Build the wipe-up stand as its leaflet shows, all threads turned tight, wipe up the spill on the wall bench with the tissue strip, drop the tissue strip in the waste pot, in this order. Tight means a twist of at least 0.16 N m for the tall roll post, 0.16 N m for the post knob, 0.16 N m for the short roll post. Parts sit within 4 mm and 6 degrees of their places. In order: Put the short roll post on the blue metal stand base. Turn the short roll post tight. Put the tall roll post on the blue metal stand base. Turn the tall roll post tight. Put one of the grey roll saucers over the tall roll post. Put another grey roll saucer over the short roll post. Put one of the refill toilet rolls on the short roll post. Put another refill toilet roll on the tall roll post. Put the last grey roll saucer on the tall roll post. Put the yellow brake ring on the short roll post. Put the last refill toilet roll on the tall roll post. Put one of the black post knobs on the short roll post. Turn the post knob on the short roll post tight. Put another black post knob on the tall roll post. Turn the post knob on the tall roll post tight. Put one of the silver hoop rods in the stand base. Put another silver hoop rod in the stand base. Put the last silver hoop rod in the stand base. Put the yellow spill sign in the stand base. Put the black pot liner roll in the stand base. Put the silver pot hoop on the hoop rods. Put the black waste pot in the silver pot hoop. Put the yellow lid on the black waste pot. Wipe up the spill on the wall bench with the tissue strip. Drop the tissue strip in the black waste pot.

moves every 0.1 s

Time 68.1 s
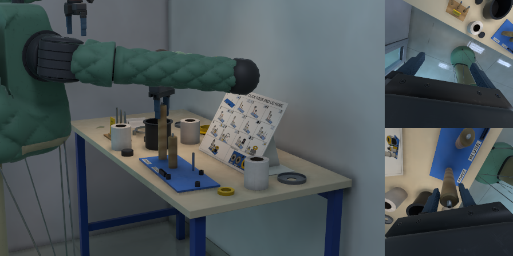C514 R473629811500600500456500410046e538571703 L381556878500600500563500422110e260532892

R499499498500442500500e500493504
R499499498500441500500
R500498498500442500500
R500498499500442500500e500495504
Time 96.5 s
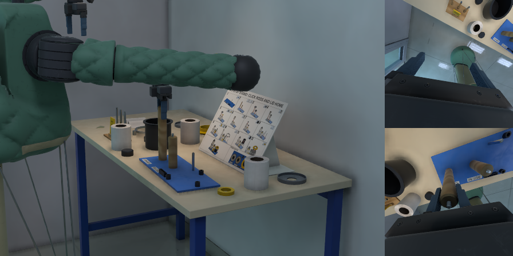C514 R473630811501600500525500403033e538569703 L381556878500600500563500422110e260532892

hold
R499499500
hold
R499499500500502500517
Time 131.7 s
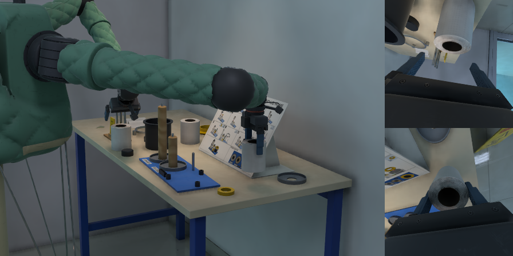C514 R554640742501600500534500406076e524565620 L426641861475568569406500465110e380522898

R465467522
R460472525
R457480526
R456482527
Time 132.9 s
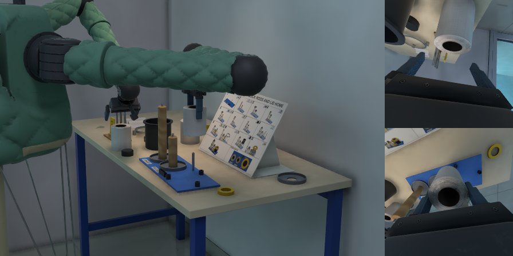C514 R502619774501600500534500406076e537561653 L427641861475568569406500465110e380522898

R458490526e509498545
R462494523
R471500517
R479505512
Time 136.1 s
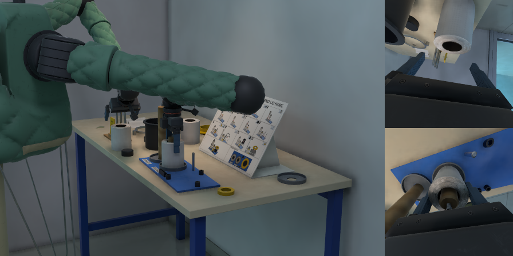C514 R484654785500600500534500406076e538580673 L426641861475568569406500465110e380522898

hold
hold
R499499500500500500526
hold
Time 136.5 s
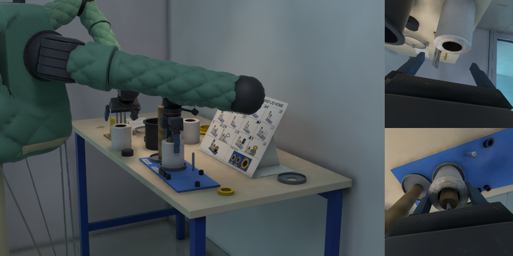C514 R484654785500600500534500406076e538580673 L426641861475568569406500465110e380522898

hold
hold
hold
hold
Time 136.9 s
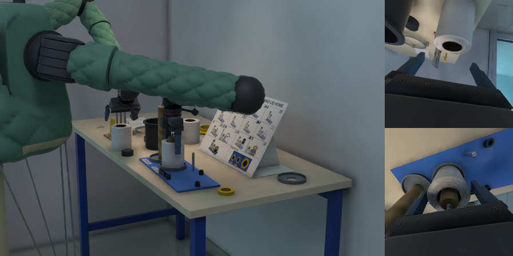C514 R484654785500600500534500406102e538580673 L426641861475568569406500465110e380522898

hold
hold
R499488500
R499475499
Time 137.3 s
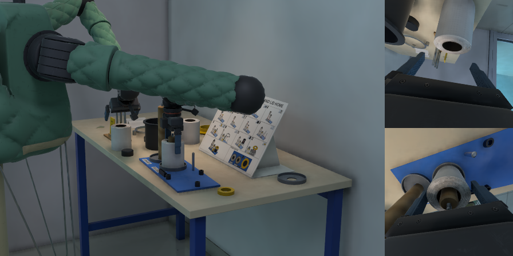C514 R484653785500600500534500406102e538579673 L426641861475568569406500465110e380522898

R500462498
R501456493500500500503e503479492
R508457481e501476477
R514465467
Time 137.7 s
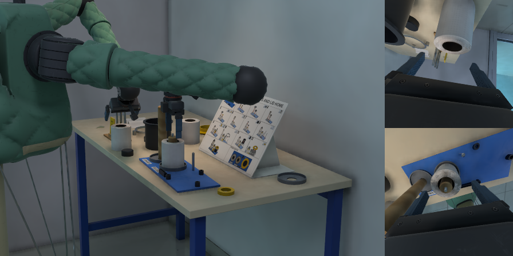C514 R486637782500600501534500406105e539570668 L426641861475568569406500465110e380522898

R519480456500499500500
R522492451500498499500
R523502450500498498500
R523505451500497498500e482495442
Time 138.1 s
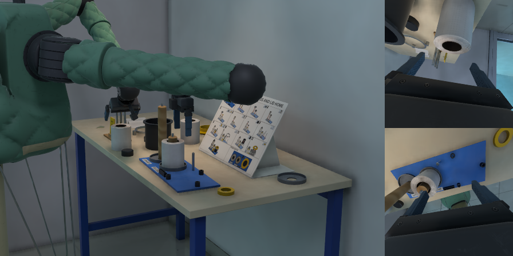C514 R495632763502600501536500407105e534567644 L426641861475568569406500465110e380522898

R523507451500497499500e479493441
R524507451500496499504
R526509452500496499500
R529509454500496498500
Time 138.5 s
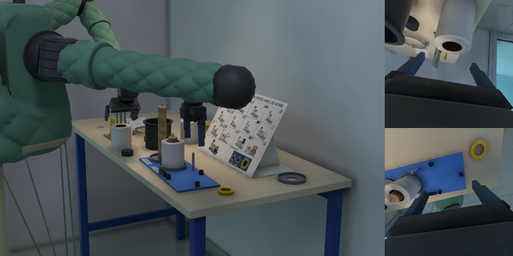C514 R506636743503600502541500409109e524564618 L426641861475568569406500465110e380522898

R533510459500496498500
R538511464500495499500
R543511474501495499500
R548511482501495498500
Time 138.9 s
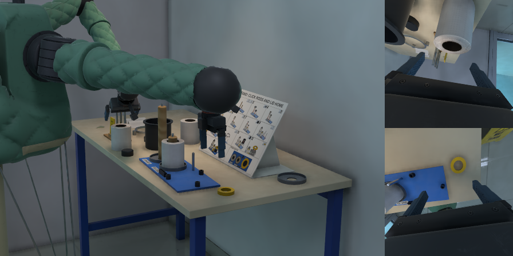C514 R522641728504600503547501412109e513563602 L426641861475568569406500465110e380522898

R551511493501494496500e501499501
R553510502502494495500e507500509
R552509512503494495500e512504516
R551508519504493494500e515506521
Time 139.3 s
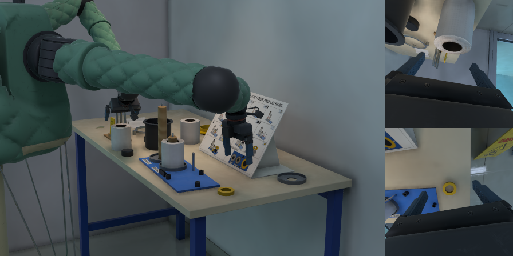C514 R544646727509599506555500416109e514563603 L427641861475568569406500465110e380522898

R549507525505493492500e517507525
R549507528507493490500e516506524
R549507531509493488500
R549505532511492486500
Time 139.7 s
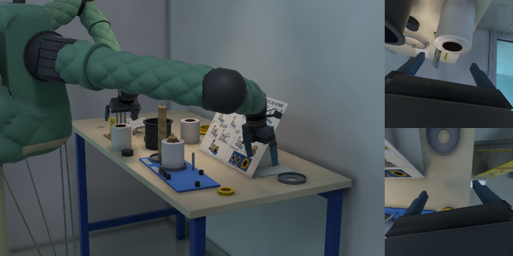C514 R565650738519597516563500422109e519565611 L427641861475568569406500465110e380522898

R548506533513492484500
R548506534515492483500
R543510531517492483500e508513516
R536512526517493484500e506515514
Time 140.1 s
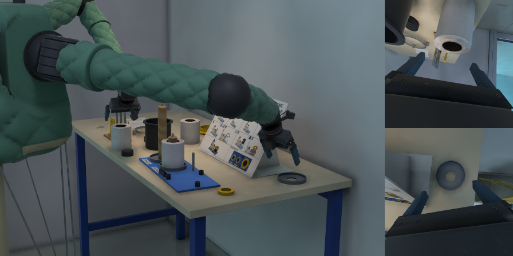C514 R585654751536585537572500430109e522570617 L427641861475568569406500465110e380522898

R525515520515494486500e504516511
R514514514513495489500e503517510
R506511508509497492500e502513507
R501507505506498495500
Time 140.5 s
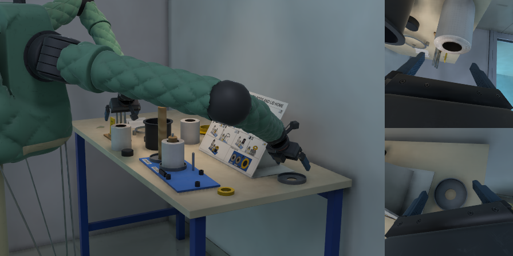C514 R593661757545571554577500436109e522575618 L427641861475568569406500465110e380522898

R499502503
R498500501502500499500
hold
hold
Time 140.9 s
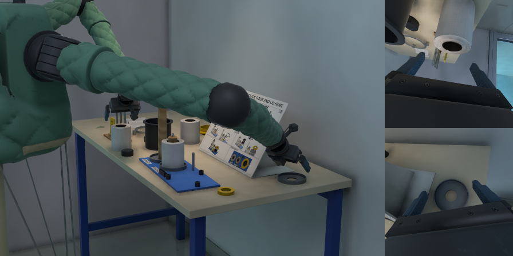C514 R593662757546568556577501436109e522576618 L426641861475568569406500465110e380522898

L499512500
L499525500
L498532501
L498529501
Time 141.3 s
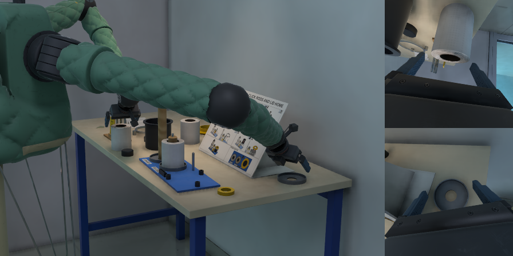C514 R593662757546568557577501436109e522576618 L427650861475568569406500465110e383529899

L498522500
L498513500e503520502
L499506500e499516503
L498501500e500509501
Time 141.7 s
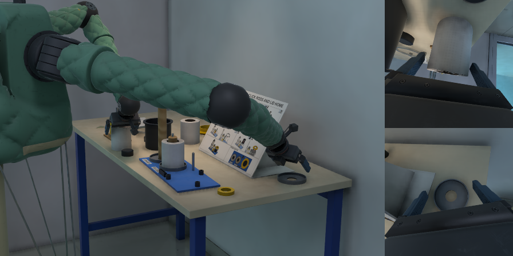C514 R593662757546568557577501436109e522576618 L426657861475568569406500465110e384536900

Le503503499
L499499500500500500463
hold
L499499500
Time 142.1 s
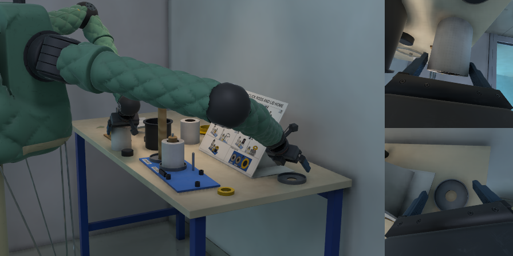C514 R593662757546568557577501436109e522576618 L426657861475568569406500465085e384536900

hold
hold
hold
hold
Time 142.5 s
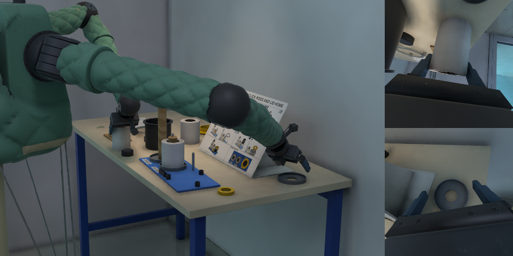C514 R593662757546568557577501436109e522576618 L426656861475568569406500465076e384536900

hold
hold
L499500500
hold
